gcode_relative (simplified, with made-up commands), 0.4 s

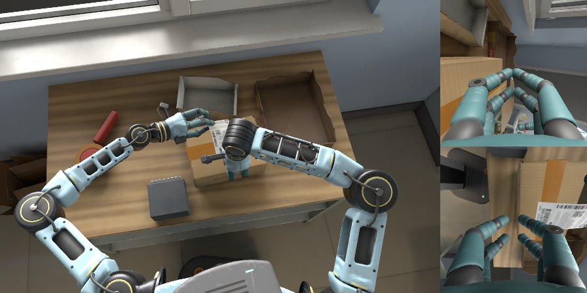R 425 17 222, 2 1 -100, 95 32 2, 13, tips 18 -15 131, 19 15 131, -19 15 131, -19 -15 131. L 571 108 201, 47 -83 -30, 16 -26 95, 0, tips 19 5 131, 19 -8 131, -19 -7 131, -19 6 131. Base. Camera 123 34 1156, 36 3 -93, 9 -100 0

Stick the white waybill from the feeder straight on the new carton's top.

T1 G91 G1 X-1.0 Y0.1 Z0.3 A0.0 B0.1 C-0.2 S13.6
T2 G91 G1 X1.0 Y-1.1 Z-0.3 A0.0 B0.0 C0.0 S0.5
